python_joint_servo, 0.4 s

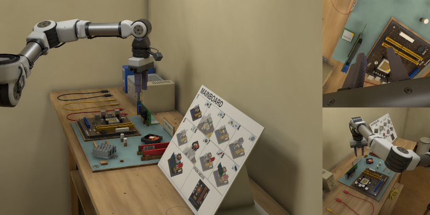R joints -63 109 85 94 70 94 13, 742 120 176, -1 -1 -100, -72 -70 1, 35. Torso joints 563. Camera 226 -1751 728, 29 91 -31, 95 -30 0
arm.servo_j([-1.104, 1.907, 1.478, 1.645, 1.216, 1.638, 0.230])
arm.gripper.move(0.035)
torso.move(0.563)

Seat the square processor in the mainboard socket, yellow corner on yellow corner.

arm.servo_j([-1.021, 1.842, 1.652, 1.451, 1.277, 1.526, -0.258])
